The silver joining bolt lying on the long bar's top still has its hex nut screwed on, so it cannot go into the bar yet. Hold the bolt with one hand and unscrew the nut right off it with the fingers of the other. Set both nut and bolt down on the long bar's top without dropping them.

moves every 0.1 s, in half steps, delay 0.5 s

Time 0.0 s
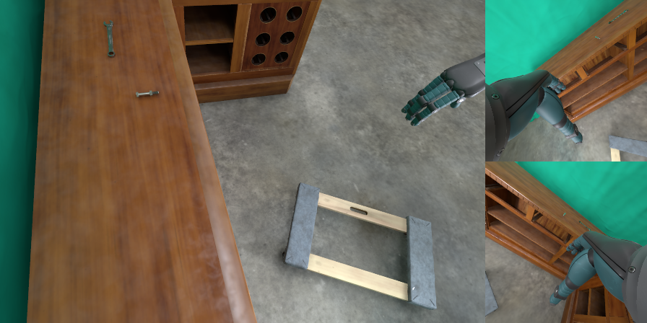C559 R599608456500600501404500474096t515488623i521606624m504606625r487607622e670603528 L608605347500600501597500526096t515512623i521394624m504394625r487393622e697593298

hold
B503500501
B509500505
B519500510
B530500516
B540499521
B548499525
B555498529
B561496532
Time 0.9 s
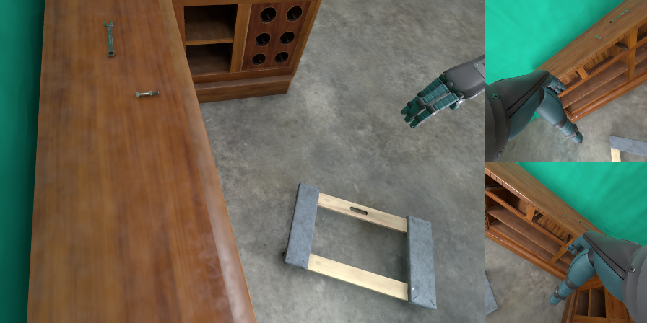C559 R597608454500600501404500473096t515488623i521606624m504606625r487607622e668603528 L607605346500600501596500526096t515512623i521394624m504394625r487393622e696593298

B566494535
B569493537
B571491538
B571489539
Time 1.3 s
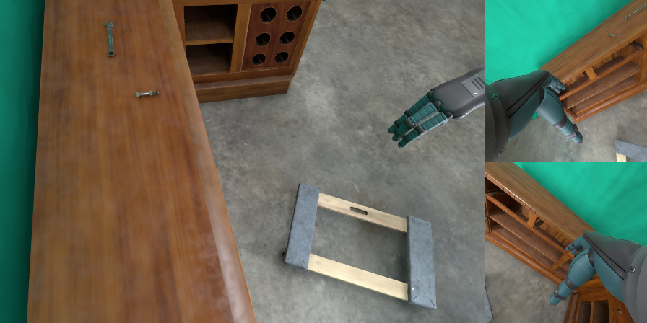C559 R576608438500600501406500466096t515488623i521606624m504606625r487607622e640603516 L593605330500600501594500533096t515512623i521394624m504394625r487393622e686593288

B570487539
B568486538
B564484536
B559484533
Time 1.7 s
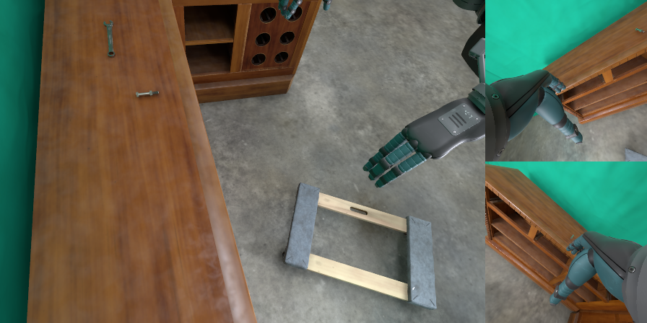C559 R546608414500600501410500456096t515488623i521606624m504606625r487607622e602603498 L575605309500600501590500543096t515512623i521394624m504394625r487393622e671593277

B552484530
B545485527
B538487523
B530490518
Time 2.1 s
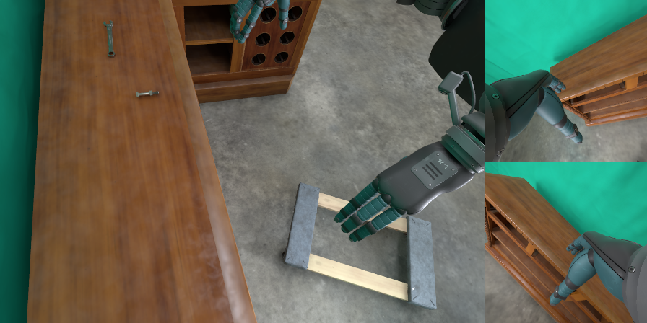C559 R521608392500600501415500448096t515488623i521606624m504606625r487607622e573603484 L560605290500600501586500551096t515512623i521394624m504394625r487393622e660593269

B521492513
B512495508
hold
hold
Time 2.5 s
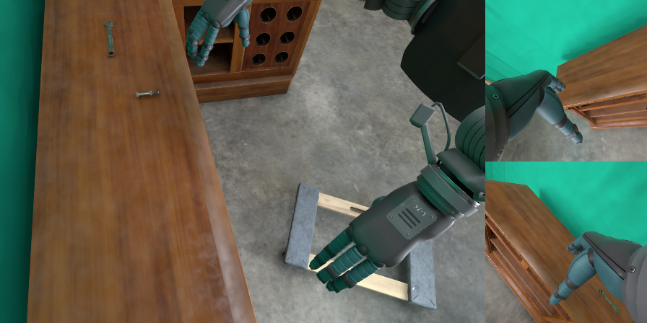C559 R501608374500600501419500441096t515488623i521606624m504606625r487607622e544603468 L548605275500600501581500558096t515512623i521394624m504394625r487393622e649593262

hold
hold
hold
hold
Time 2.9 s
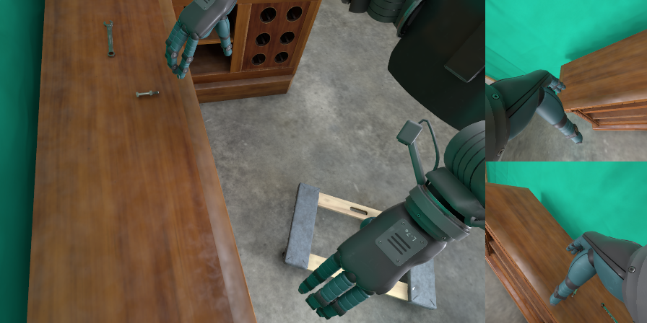C559 R493608366500600501421500438096t515488623i521606624m504606625r487607622e531603460 L544605269500600501579500561096t515512623i521394624m504394625r487393622e645593259

hold
hold
Ri498500500m500487500r500495501
Ri496500500m500461491r500472499
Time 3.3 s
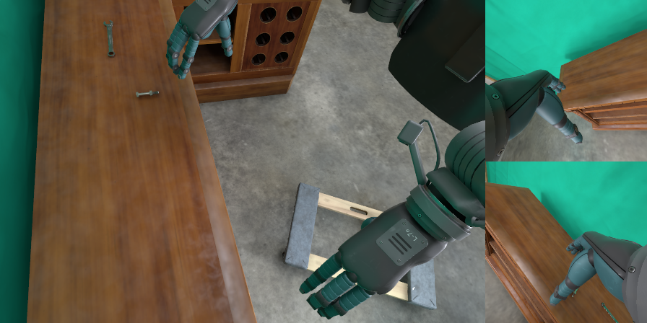C559 R494608366500600501421500439096t515488623i521606624m504606625r487607622e531603460 L544605270500600501579500561096t515512623i521394624m504394625r487393622e645593258

Ri495500500m501444468r501440477
Rm502454454r502442452
Ri498500500m502477460r505467452
Rm501494479r502492468
hold
Rr500500494
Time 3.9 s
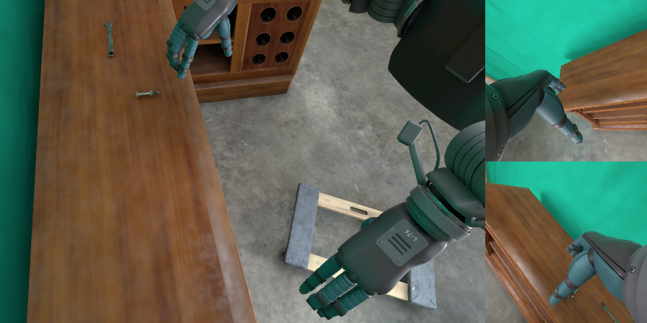C559 R494608366500600501421500439089t515488623i518605624m504578621r487588622e531603460 L544605269500600501579500561096t515512623i521394624m504394625r487393622e645593258

hold
Li501500500r500505501
Lm501500500r500528499
Li502500500m502500500r501560478
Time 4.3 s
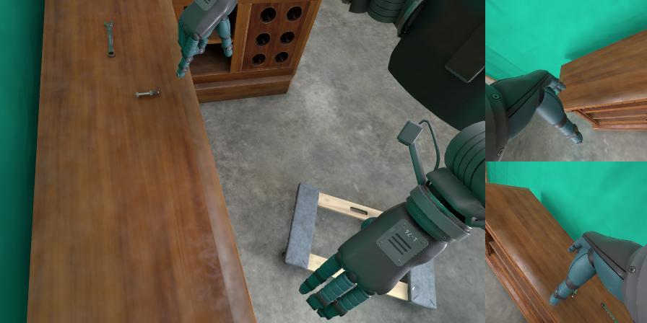C559 R494608366500600501421500439071t515488623i516605624m506544575r490540570e531603460 L544605269500600501579500561096t515512623i521394624m504394625r487393622e645593258

Lr502559452
Lr504534447
Lr502508470
Lr500501491
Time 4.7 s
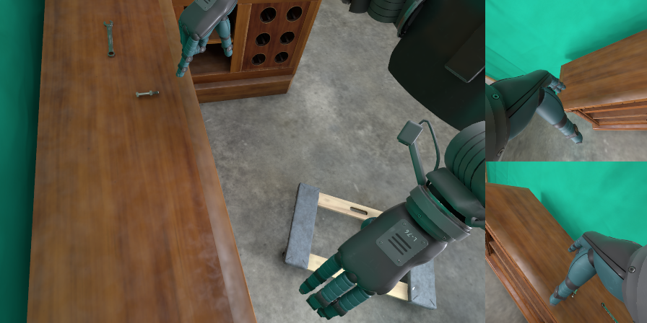C559 R494608366500600501421500439072t515488623i516605624m506544575r490540566e531603460 L544605269500600501579500561096t515512623i521394624m504394625r487394622e645593258

Lr500500496
hold
R500500500499502498500
R497500499497504497500
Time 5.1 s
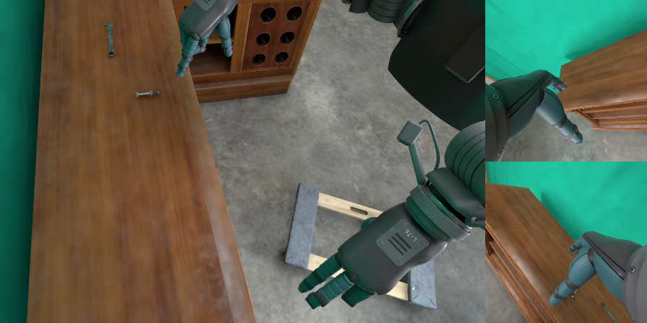C559 R494608366500600501421500439072t515488623i516605624m506544575r490540566e531603460 L544605269500600501579500561096t515512623i523394624m506394625r490460578e645593258

R496500500496508495500
R493500498493514492500
R491498499489518489500
R489498498489522487500
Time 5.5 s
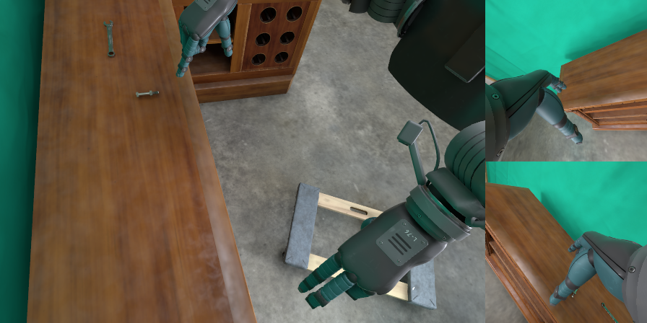C559 R494608366500600501421500439072t515488623i516605624m506544575r490540566e531603460 L544605269500600501579500561096t515512623i523394624m506394625r490460567e645593258

R487498499486526486500
R484500497485530482500
R482500498481534479500
R480498497481538477500
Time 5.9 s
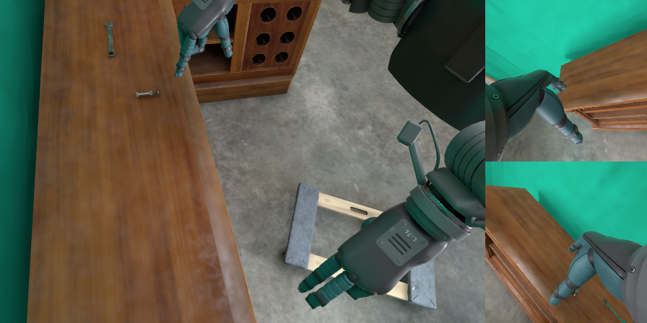C559 R493608366504600496417502445072t515488623i516605624m506544575r490540566e531603460 L544605269500600501579500561096t515512623i523394624m506394625r490460566e645593258

R477498496478542476500
R473498497477544474500
R470498499476548471500
R467498502475552469500
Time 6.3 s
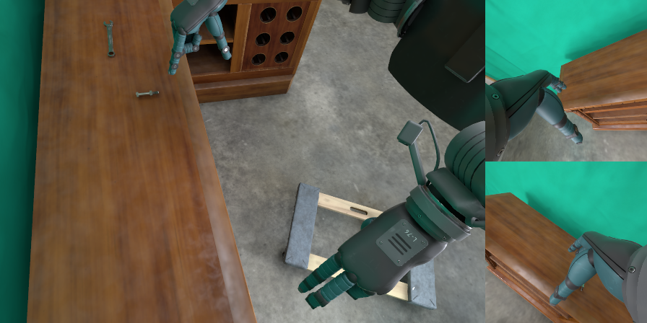C559 R491608365514598485408507461072t515488623i516605624m506544575r490540566e530604459 L544605269500600501579500561096t515512623i523394624m506394625r490460566e645593258

R465500503475556467500
R463502503475560467500
R461502504474564465500e499500496
R458504507475566462500
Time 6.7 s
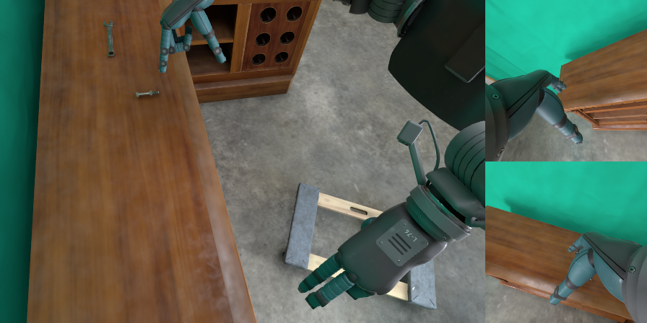C559 R486607364523591464403520488072t515488623i515605624m506544575r490540566e530605458 L544605269500600501579500561096t515512623i523394624m506394625r490460566e645593258

R454504513474568460500
R453508516474570459500
R453512518474572459500
R455514521476572458500
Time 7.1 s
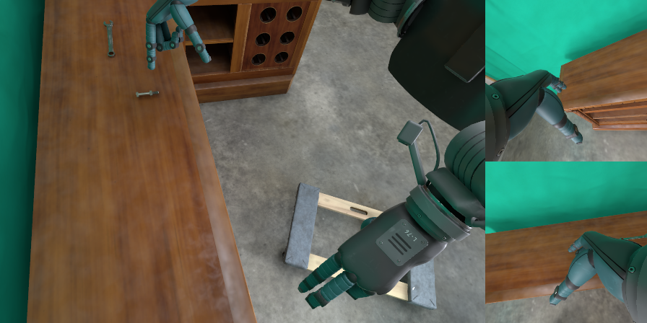C559 R480607363524578443410540516072t515488623i516606624m506544575r490540566e530606457 L544605269500600501579500561096t515512623i523394624m506394625r490460566e645593258

R453518524477574455500
R455522528479576455500
R457524529480578454500
R461526532480578452500
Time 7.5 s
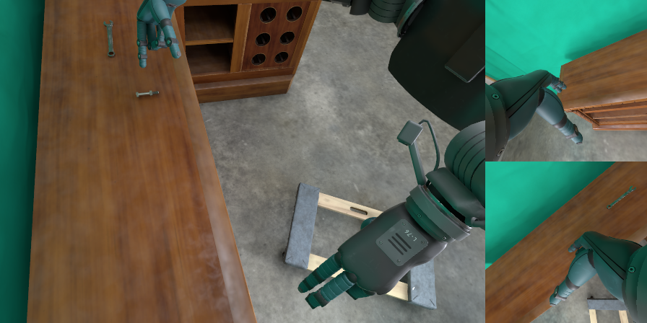C559 R470607365510561421439567543072t515488623i515606624m506544575r490540566e529606455 L544605269500600501579500561096t515512623i523394624m506394625r490460566e645593258

R466530534482576451500
R468534535484576453500
R473536536484576453500
R479538536486576452500
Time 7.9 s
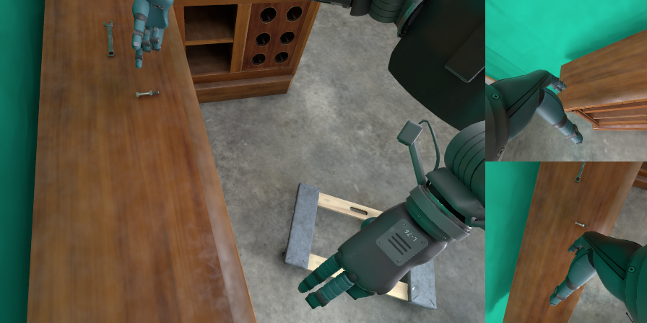C559 R458611370479547414496587549072t515488623i515606624m506544575r490540566e529608453 L544605269500600501579500561096t515512623i523394624m506394625r490460566e645593258

R484538536488574451500
R489536532490572450500
R492538531490570450500
R496538529492568452500
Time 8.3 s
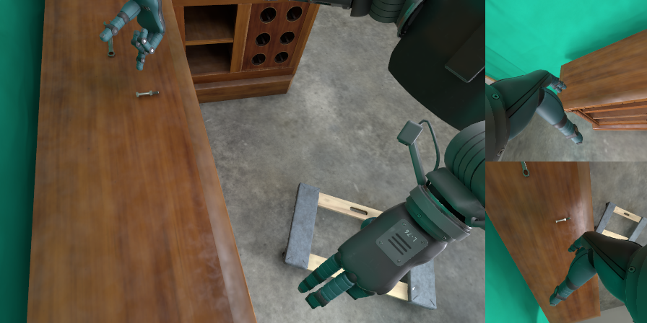C559 R450617377451549428546585526072t515488623i515606624m506544575r490540566e528609451 L544605269500600501579500561096t515512623i523394624m506394625r490460566e645593258

R499536530493564453500
R504534526494562455500
R505532524496558456500
R507530519496556456500
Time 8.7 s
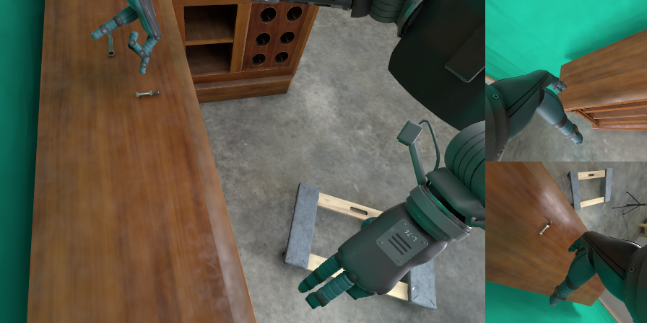C559 R447624384439561449574567492072t515488623i515606624m506544575r490540566e528610450 L544605269500600501579500561096t515512623i523394624m506394625r490460566e645593258

R508526516497552458500
R508526516498548460500
R509524514499544464500
R509520512500542466500
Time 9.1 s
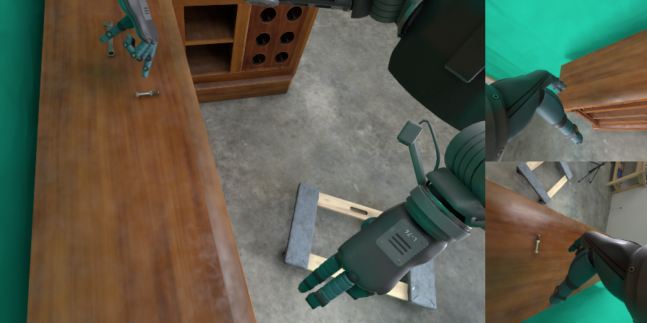C559 R447633392446581476577537448072t515488623i515606624m506544575r490540566e528611449 L544605269500600501579500561096t515512623i523394624m506394625r490460566e645593258

R510518509501538468500
R507516508500534472500
R507514506502528476500
R506510504500524478500
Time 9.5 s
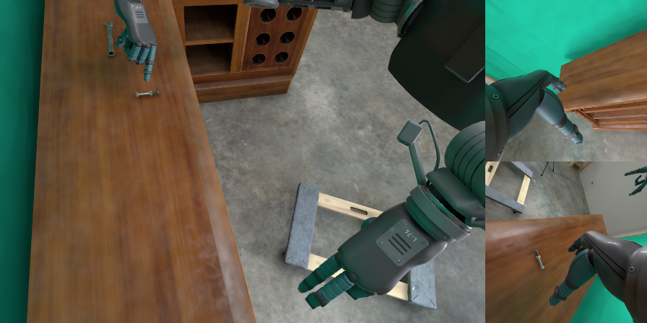C559 R450639396466593491561515422072t515488623i515606624m506544575r490540566e528612448 L544605269500600501579500561096t515512623i523394624m506394625r490460566e645593258

R507508502499522481500
R505508502501518485500
R503506503502512489500
R503504501501508491500
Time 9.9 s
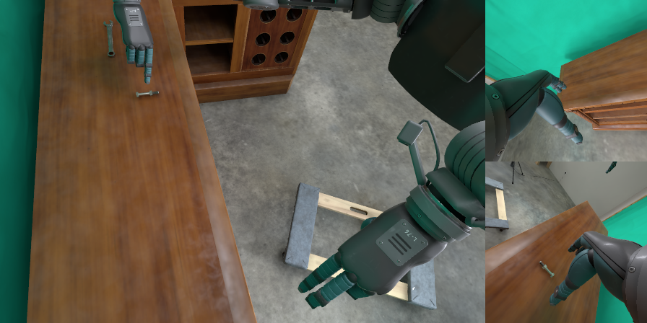C559 R452643398483598498543505410072t515488623i515606624m506544575r490540566e528613447 L544605269500600501579500561096t515512623i523394624m506394625r490460566e645593258

hold
hold
hold
R498506501t500502501i500498501
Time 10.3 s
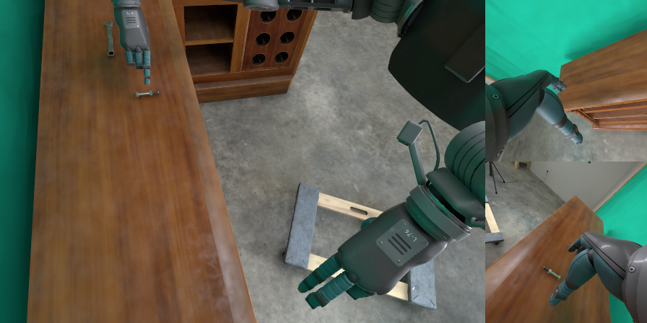C559 R454645399496600500529501404072t515488623i515606624m506544575r490540566e528613447 L544605269500600501579500561096t515512623i523394624m506394625r490460566e645593258

R496512500t500512501i500489501
R493522498i500488501
R490526497t500513501i500488499
R489530498500502500500i499488489
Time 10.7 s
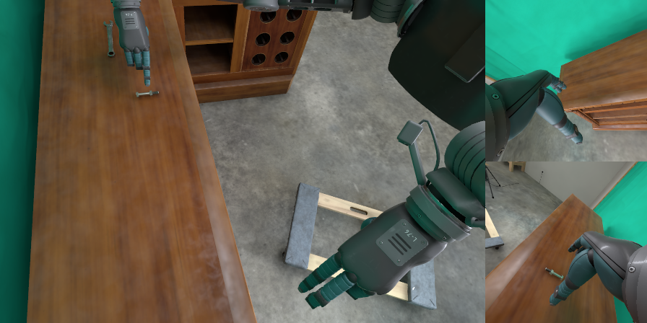C559 R454645399500600500525500403072t515488623i515606624m506544575r490540566e528613446 L544605269500600501579500561096t515512623i523394624m506394625r490460566e645593258

R488530496t500503498i500486483
R490530497t500506493i501489485
R490528497t500510485i501490492
R490526497t500510484i501490498
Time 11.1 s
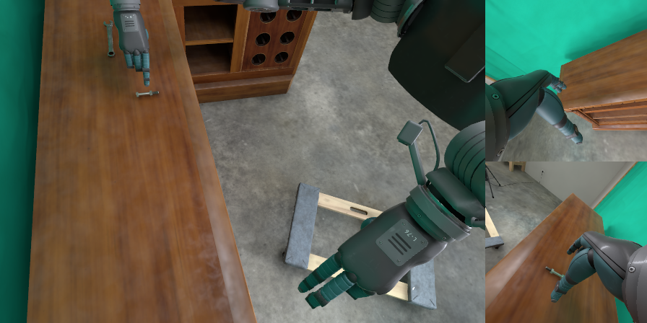C559 R453648399500600500525500403055t515499626i516594625m506544575r490540566e527613444 L544605269500600501579500561096t515512623i523394624m506394625r490460566e645593258

R490522497t501510488i501495500
R493516498t501511495i501495500
R496512500t501511498
Rt500500499i501496499m500500499
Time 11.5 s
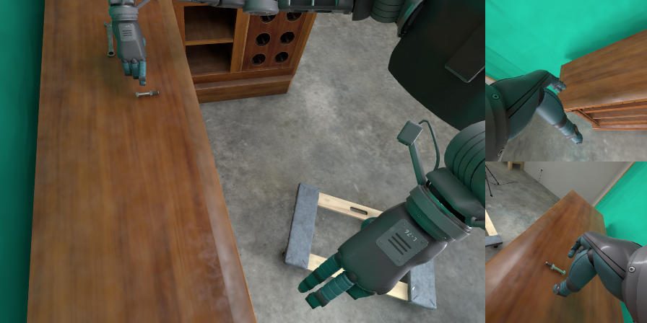C559 R451654398500600500525500403038t516507621i516577609m506544575r490540566e527614441 L544605269500600501579500561096t515512623i523394624m506394625r490460566e645593258

Rt500505498i501489496m500500497r500500498
Rt500499500i499500500m501500500r500499500
Rt500503500m500500501r500500501
R499502498t501502501i499505502r500500501
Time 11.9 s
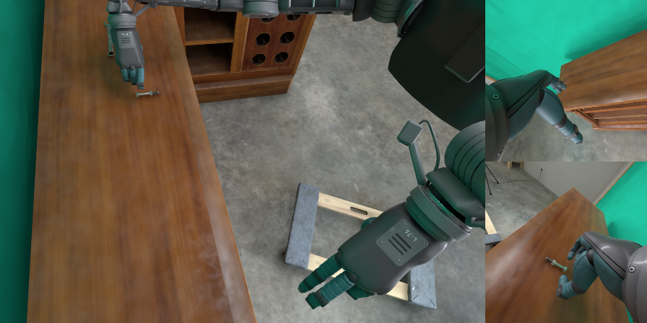C559 R450658398500600500525500403020t516521607i517569608m506544575r490540566e526613438 L544605269500600501579500561096t515512623i523394624m506394625r490460566e645593258

R500514487498498501500t501502500
R500526477498496501500
R501538474500494500500
R499540479
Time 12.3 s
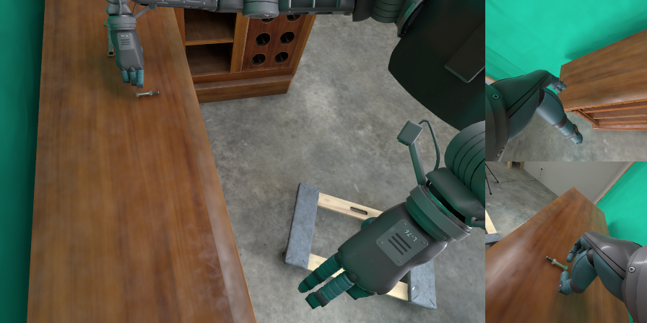C559 R449659398500600500525500403013t517525606i518564606m507543573r490540565e526613437 L544605269500600501579500561096t515512623i523394624m506394625r490460566e645593258

R498536488
R499530496
R500522500
R502516499e498492477
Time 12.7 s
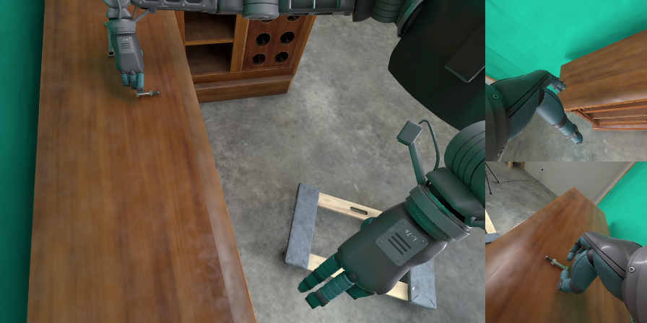C559 R449663395500600499526499404013t517527606i517567608m506543574r490540566e526613433 L544605269500600501579500561096t515512623i523394624m506394625r490460566e645593258

R502514499e499492479
Ri500501501
R504512500t499499502
R504512500
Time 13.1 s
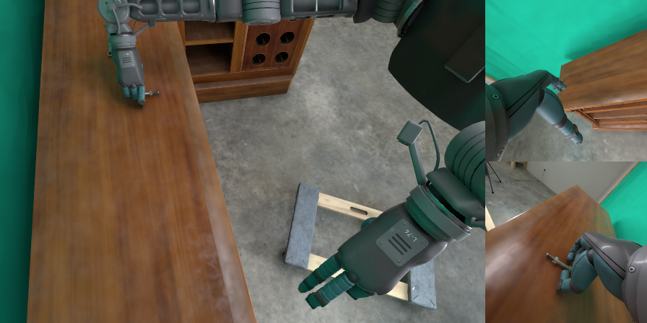C559 R449669393500600500528500404013t517527606i517567608m506543574r490540566e526611427 L544605269500600501579500561096t515512623i523394624m506394625r490460566e645593258

Rt498499502i499502502
hold
Rt498499502e500496494
R504508500i499503503
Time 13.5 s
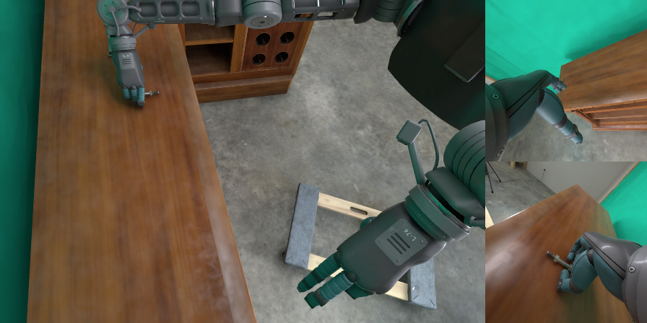C559 R449669393500600500528500404012t518527605i518566606m506543574r490540566e525609425 L544605270500600501579500561096t515512623i523394624m506394625r490460566e645593258

R504504500t498498503e500512506
Re500518511
Rt498498502
hold
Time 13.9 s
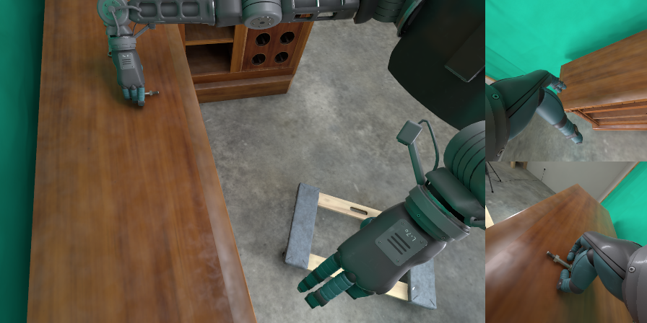C559 R449669393500600500528500404012t518527605i517566607m506543574r490540566e525609425 L544605270500600501579500561096t515512623i523394624m506394625r490460566e645593258

hold
Rt501505500i501495501
Rt501505499i501495500
Ri501494499
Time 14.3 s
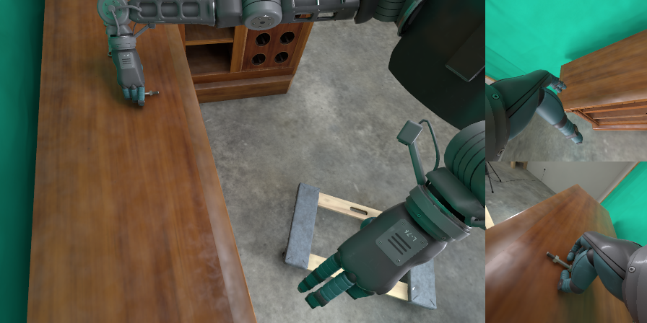C559 R449669393500600500528500404013t517527607i517567608m506543574r490540566e526610426 L544605269500600501579500561096t515512623i523394624m506394625r490460566e645592258

Ri500494500
hold
Rt500497500i500496500
Rt500496500i500495500
hold
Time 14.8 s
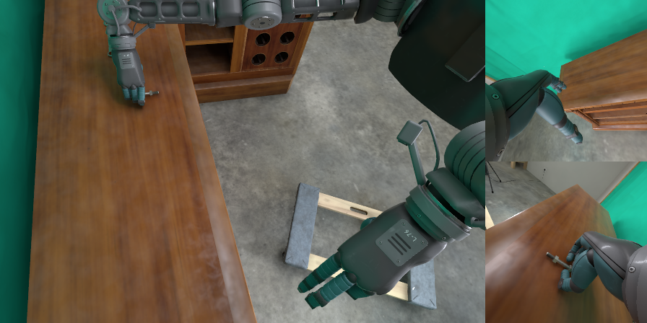C559 R449669392500600500528500404007t517531607i518563608m506543574r490540566e526610425 L544605269500600501579500561096t515512623i523394624m506394625r490460566e645592258

Ri500496501
Ri500496501
Ri500496500
R501506504t501505499i501497498
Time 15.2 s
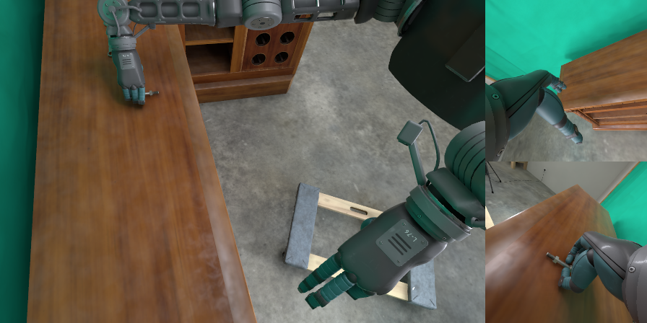C559 R449669392500600500528500404005t517531606i518558607m506543574r490540566e526611425 L544605269500600501579500561096t515512623i523394624m506394625r490460566e645592258

Rt501515495i502489493m500500497r500500497
Rt503522489i504483487
R501498502t503521489i504483487m500500497r500500497
R500492500t503521488i504481487m500500497r500500497
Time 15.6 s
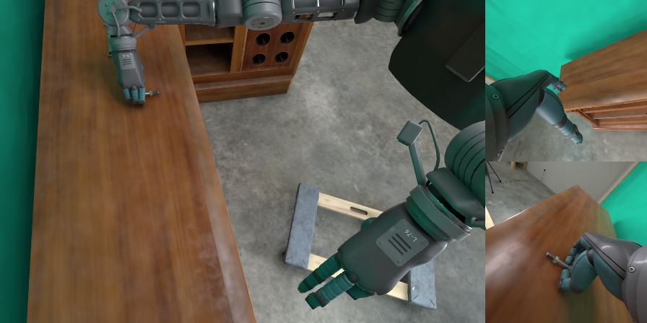C559 R449669392500600499528499404005t517528606i519554608m506543574r490540566e526610425 L544605269500600501579500561096t515512623i523394624m506394625r490460566e645592258

R500484500m500500497
R500478500i505481485m500500497r500500497
R501476502i505481484m500500497r500501497
R501472502
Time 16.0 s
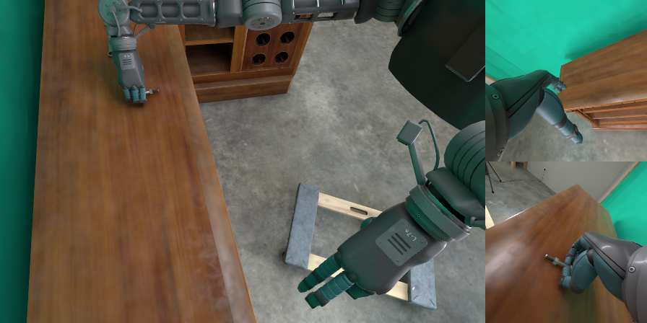C559 R449670393500600500528500404000t518534605i520551605m506543572r490540564e526611426 L544605270500600501579500561096t515512623i523394624m506394625r490460566e645592258

R500474500m500500497r500501497
hold
R500496500m500500497r500501498
hold
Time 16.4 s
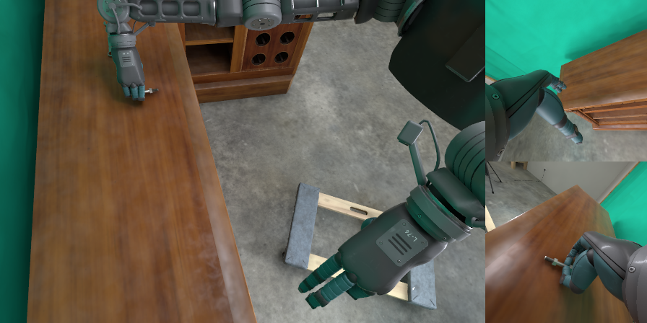C559 R449666393500600500528500404000t517536605i519551607m506544568r490540560e526613428 L544605269500600501579500561096t515512623i523394624m506394625r490460566e645592258

hold
R505490485496502495500m500501499r500501500 L496504506502500506500t500489501i500515501m500512500
R513478465490506491500 L489510511502500510500
R523462442486510486500 L483520517503498518500t500487501i501513500m500512500
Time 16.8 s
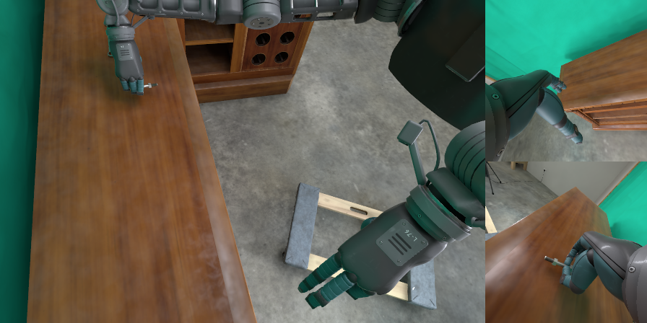C559 R449662393500600500528500404000t517536605i519551607m506544565r490541557e526613429 L544605269500600501579500561096t515512623i523394624m506394625r490460566e645592258

R531456429483514483500 L479524523502498523500t500488500i501511500m500512500
R537458416480518480500 L478526526504498526500t500487500i500512500m500512500
R537468411477520479500 L478526526505498526500t500488500i500512500m500512500
R538476409476518477500 L477528524505498526500t500489500i500512500m500512500
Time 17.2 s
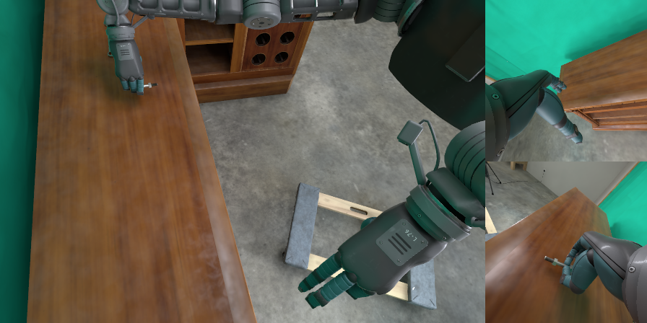C559 R450661391502600498526498404000t517536605i519551607m506544563r490543556e526613429 L544606270498600502579501561090t515506624i523404626m506400625r490460566e645594258

R538480409476518477500 L477528524504498526500t500490500i500510500m500512500
R538484409476518477500 L475526524504498526500t500490500i500505500m500510500
R541486410476520477500 L476526526505498526500t500492500i500503500
R540488408476520477500 L476528526505498526500t500497500
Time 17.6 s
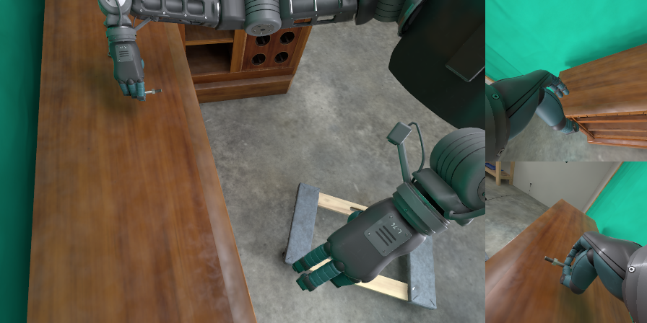C559 R456654378511599487517486402000t517536605i519551607m506545563r490543556e528619429 L539610274484599503578511562063t515493624i524417626m506414625r490460566e647598257

R538490409477520479500e529556474 L475528524504498526500i500502500m500502500
R538494409477518479500 L474528523504500526500t501493498i499505499m500505498r500499499
R540498408474520478500 L474530523504500526500t500499500i500501500m501500500r500499500e501538508
R540498408474520478500 L472530523504498526500i500499500r500500501e499532509
